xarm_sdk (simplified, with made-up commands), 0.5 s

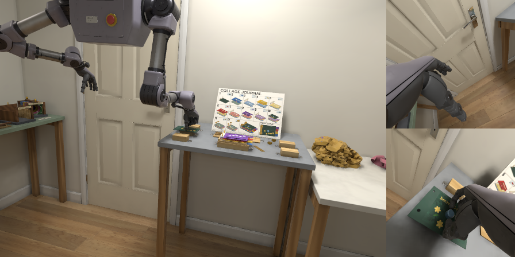R 380 -257 34, 0 0 -100, 100 0 0, 15, tips 16 25 108, 23 68 110, 5 43 74, -11 40 66, -27 38 59. L 291 342 216, 0 0 -100, -100 0 0, 96, tips 15 12 123, 26 -105 124, 5 -106 125, -16 -106 122, -40 -102 103. Base. Camera -1020 -641 400, 94 24 -24, 26 -96 7
right.set_servo_cartesian([379.8, -257.2, 34.4, -180.0, -0.1, 90.1])
right.set_gripper_position(134)
right.move_thumb(15.6, 25.4, 108.4)
right.move_index(22.8, 67.6, 109.9)
right.move_middle(5.0, 43.3, 74.0)
right.move_ring(-11.3, 39.9, 65.7)
right.move_little(-27.1, 37.9, 59.3)
left.set_servo_cartesian([291.2, 342.5, 216.1, -180.0, 0.0, -90.0])
left.set_gripper_position(850)
left.move_thumb(15.0, 12.0, 123.1)
left.move_index(25.9, -105.4, 124.4)
left.move_middle(5.0, -106.2, 125.3)
left.move_ring(-16.1, -106.3, 121.7)
left.move_little(-39.7, -102.0, 103.2)
base.move(0.0, 0.0, 0.0)

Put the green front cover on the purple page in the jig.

right.set_servo_cartesian([380.0, -257.1, 34.3, -180.0, -0.1, 90.1])
right.set_gripper_position(60)
right.move_thumb(15.7, 30.1, 108.5)
right.move_index(22.4, 58.3, 109.9)
right.move_middle(5.0, 43.5, 73.8)
right.move_ring(-11.5, 40.5, 65.1)
right.move_little(-27.3, 37.8, 58.8)
base.move(0.0, -0.1, 0.0)
